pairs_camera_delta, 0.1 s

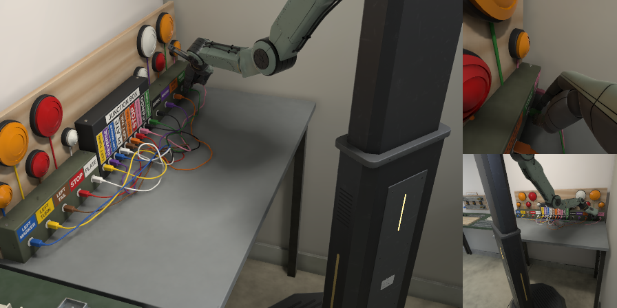R -158 -247 1940, -39 67 63, 39 -50 78, 0, tips 19 44 148, 21 70 150, 8 54 76, -13 52 67. Base. Camera 880, -1 -84 -54

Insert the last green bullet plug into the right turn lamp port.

position x=-7 y=-1 z=+1 rotation rx=+0.1 ry=-0.4 rz=+0.0 thumb thumb_x=+4 thumb_y=+20 thumb_z=-7 index index_x=+4 index_y=-22 index_z=-8 middle middle_x=+0 middle_y=+0 middle_z=+0 ring ring_x=+0 ring_y=+0 ring_z=+0 | base forward=+0 left=+0 turn_left=+0.0
